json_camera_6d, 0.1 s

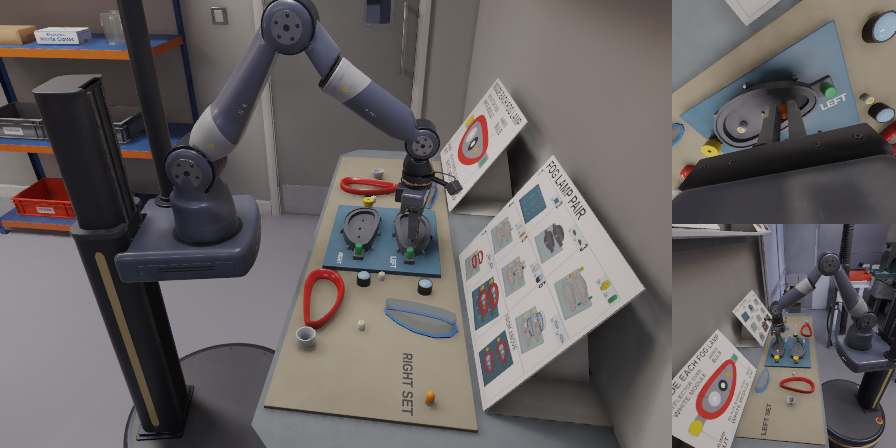R 178 17 1052, 1 85 52, -34 49 -80, 13. Base. Camera 625, -1 -85 -52
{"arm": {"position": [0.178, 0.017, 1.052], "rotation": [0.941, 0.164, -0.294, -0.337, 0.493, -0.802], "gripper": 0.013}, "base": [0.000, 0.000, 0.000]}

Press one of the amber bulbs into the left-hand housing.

{"arm": {"position": [0.178, 0.017, 1.052], "rotation": [0.942, 0.164, -0.294, -0.337, 0.493, -0.802], "gripper": 0.007}, "base": [0.000, 0.000, 0.000]}
